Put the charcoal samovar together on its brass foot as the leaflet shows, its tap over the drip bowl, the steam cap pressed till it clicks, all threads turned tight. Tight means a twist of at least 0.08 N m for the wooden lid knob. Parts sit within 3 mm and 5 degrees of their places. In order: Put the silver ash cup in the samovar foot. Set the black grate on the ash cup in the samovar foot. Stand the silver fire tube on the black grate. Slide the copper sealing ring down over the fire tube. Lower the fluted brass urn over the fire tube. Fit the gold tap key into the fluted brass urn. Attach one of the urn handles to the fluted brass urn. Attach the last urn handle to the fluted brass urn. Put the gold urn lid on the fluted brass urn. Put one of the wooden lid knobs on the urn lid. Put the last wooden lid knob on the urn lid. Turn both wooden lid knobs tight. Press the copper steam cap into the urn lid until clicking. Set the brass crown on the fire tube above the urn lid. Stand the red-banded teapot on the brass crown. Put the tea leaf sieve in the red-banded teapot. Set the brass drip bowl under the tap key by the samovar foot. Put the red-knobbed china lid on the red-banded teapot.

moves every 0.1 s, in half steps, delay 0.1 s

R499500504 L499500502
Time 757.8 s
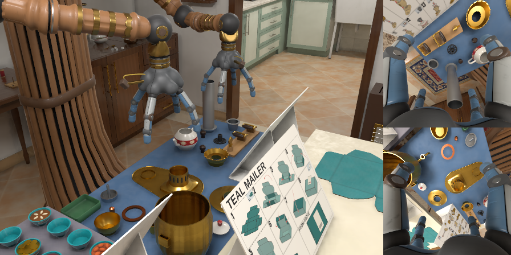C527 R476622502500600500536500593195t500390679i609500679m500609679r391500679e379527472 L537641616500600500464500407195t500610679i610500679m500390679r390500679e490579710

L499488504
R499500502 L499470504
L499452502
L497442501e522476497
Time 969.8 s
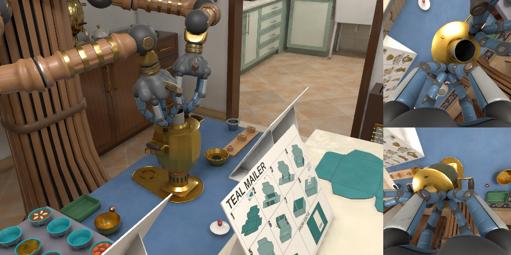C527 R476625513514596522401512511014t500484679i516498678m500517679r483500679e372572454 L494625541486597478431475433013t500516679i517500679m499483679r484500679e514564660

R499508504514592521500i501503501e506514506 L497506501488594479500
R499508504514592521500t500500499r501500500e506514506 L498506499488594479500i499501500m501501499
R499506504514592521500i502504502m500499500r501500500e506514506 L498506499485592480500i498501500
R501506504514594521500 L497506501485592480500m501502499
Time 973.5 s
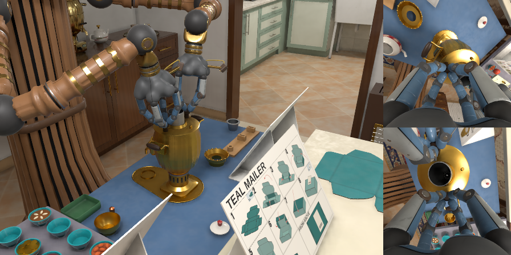C527 R476625513514597522495522403013t500483680i517500679m501515678r482500680e375599467 L494626541486597478573495431013t500517679i517500679m499485678r484501678e515557660

R501508504513586519500t500502499r503500499e510524520 L497508501487584481500t500498500i498501499e499500496
R501508504509554511500t500502499m498502501 L498508499492554487500i497501499
R499508502503520505500t500502499r503500499 Lt500497499m502497502r502499499
Rm498500500
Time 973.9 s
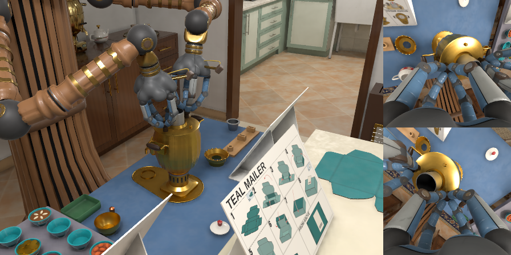C527 R476625513514597522435526429015t500483679i516500679m500518679r483500680e376603470 L494626541486597478514480403012t500517680i517500679m498486678r483499680e515556660

Rt500502499i499501500m499499500 Lm503496502
R499506502m499498499 L496506499t500497498r502500498
R499498502r503499498e502488492 L496498499m503495503
R499490502501496498500m500497499e502468480 L496490501502494501500t500497498m503495503
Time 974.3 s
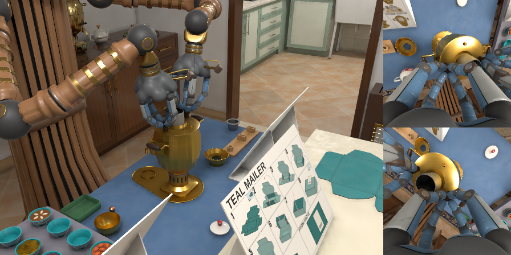C527 R476625513514597521434525430015t500483679i516500679m499519680r483501680e376603470 L494626541486597478513480403012t500517680i517500679m499485678r483499680e515556660

R497490501494466492500m500496499r503499498e499456472 L497492501506464508500i497500499r501501500
R496496501490432484500t500499501e497460476 L497496501510432516500t500501501i500500499m500501500r499501501
R497500501489414482500i500499500m501499500r499500501 L497500501511416518500i501500500m499502499
R497500501488410479500t500499500i501499500m501501500e499474485 L497500501513412519500e500500494
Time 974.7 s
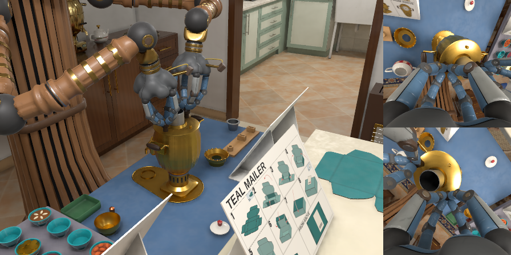C527 R476624513514597521456525414011t500485678i516501679m499515679r486500678e375596466 L494624541486597478540486409014t500515678i514500678m502481681r485499678e515555660

R497500501488410479500 L499500502515410520500t500501500m499502499
R497502501488410479500e500474487 L500500500515410520500i501500501m499501499e500498494
R500500500488410479500 L498502499512410521500
R497500501488410479500 L497502501512410521500e501496498
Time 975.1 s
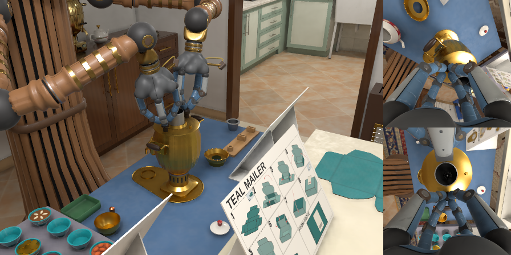C527 R476624513514597521524518405013t500484679i516500679m500516679r484500679e374591462 L494624541486597479589503454013t500516679i516500678m500483679r484500679e515556660

R497502501487410481500 L497502503515410520500
R497502501486410479500e502474488 L497500501515410520500
R497502501486410479500 L498502499513410519500
R498500499488410479500 L499502502513410519500e499504496
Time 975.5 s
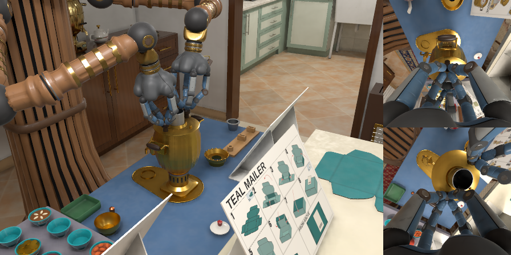C527 R476624513514597521581501441013t500484678i516500679m500516679r484500679e373587460 L494624541486597479596519522013t500516679i516500679m500484679r484500679e515555660

R499500502487410481500 L497500501512410521500e500496494
R500500500487410481500 L497500501514410521500
R497500501488410479500e502480492 L499502502514410521500
R497502501488410479500 L499502502513410519500
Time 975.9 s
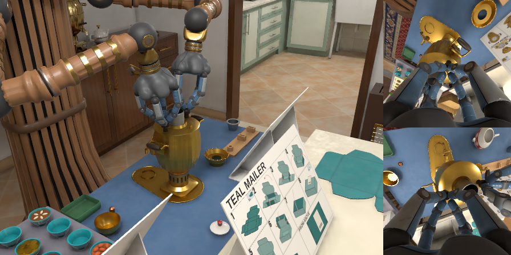C527 R476624513514597522599484507013t500484678i516500679m500516679r484500679e373583458 L494624541486597479556526579013t500516679i516500679m500484679r484500679e515556660

R497502501486410479500 L497500501513410519500e500498494
R499500502486410479500 L497500501512410521500
R497500501485412480500e504480495 L497502501512410521500e501500496
R497502501487412481500 L497502501514410521500
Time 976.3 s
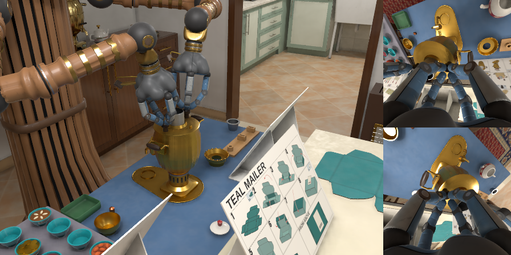C527 R476624513514596522568474569013t500484678i516500679m500516679r484500679e373579457 L494624541486597478489520597013t500516679i516500679m500484679r484500679e515556660

R497500501488410479500e504482495 L499500502515410520500e500500494
R497500501488410479500 L499502502513410519500
R498500499486410479500 L498500499513410519500e501498498
R499502502486410479500 L497500501512410521500
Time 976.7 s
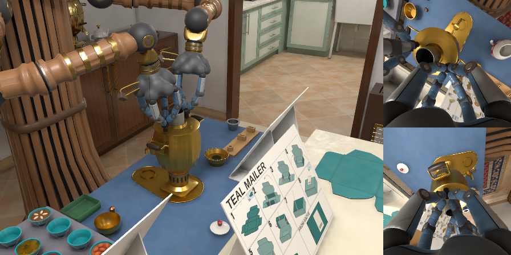C527 R476624513514597522514476596013t500484678i516500679m500516679r484500679e372576455 L494624541486597479434507575013t500516679i516500679m500484679r484500679e515557660

R497502501486410479500e505482497 L497500501512410521500e501500496
R497502501487410481500 L497502501512410521500
R497500501487410481500 L497502501513410519500e500500494
R499500502486410479500 L499502502515410520500
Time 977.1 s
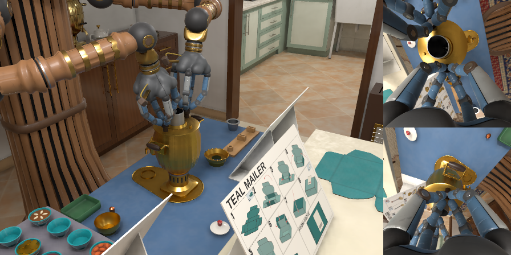C527 R476624513514597522440491579013t500484678i516500679m500516679r484500679e373573455 L494624541485597478401487507013t500516679i516500679m500484679r484500679e515557660

R498500499486410479500e503484497 L497500501512410521500e499500496
R498500499488410479500 L497500501512410521500
R497500501488410479500 L497500501513410519500e500500494
R497502503488412479500 L497502501513412519500
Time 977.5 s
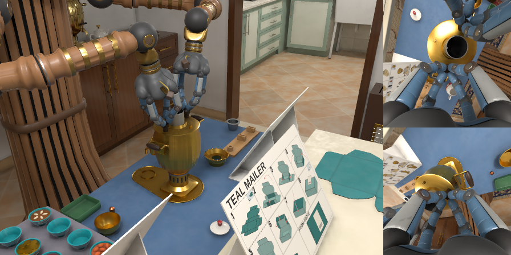C527 R476624513514597522403509522013t500484678i516500679m500516679r484500679e373570454 L494624541485597478423475442013t500516679i516500679m500484679r484500679e515557660

R497508501490438486500 L497508501508438513500e499504496
R497518501 L499518502e499506496
R499516502503522505500e504504501 L499518502497522495500e499504496
R499512502510564514500e503508503 L497512501490564486500e499502496
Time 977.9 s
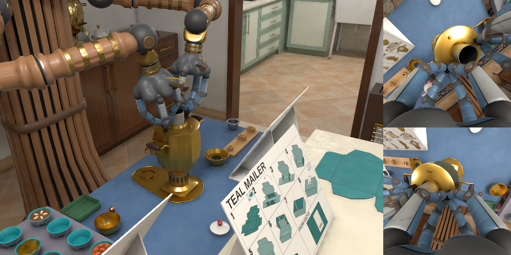C527 R476625513514597521404519477013t500484678i516500678m500516679r484500679e372570454 L494625541486597478459474413012t500516679i516500679m499485678r484500679e515558660

R499512502513586519500e503514505 L498510499487586481500m501497502e500502494
R499510502514592521500i501502502e504516506 L496510499488592479500e500502494
R499510502514592521500i502502502e504516506 L496510499488594479500t500499500m502496503e500502494
R499510504514592521500e504516506 L496510499485594480500i499500499e499500496
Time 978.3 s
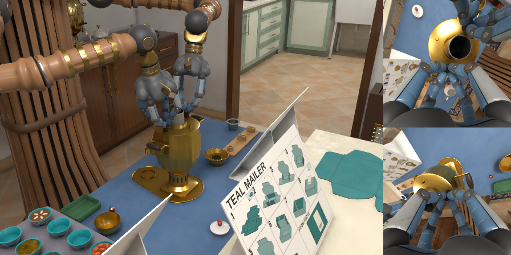C527 R476625513514597521406506533013t500484679i515499678m500517679r483501679e372572454 L494625541486597478416477450011t500517679i517500679m499486677r484500679e515558660

R501510504514594521500t500500501i503502502e504516506 L496510501485594480500m502496503e499500496
R501510504514594521500i504502502m501499500e504518506 L496510501488592479500e500502494
R501510504515592520500t500500501e504518506 L496510501488592479500i499500499r498501501e498502493
R499510504514592521500i503502502r502498499e504518508 L496510499487594481500i498500499m501497502e500500494
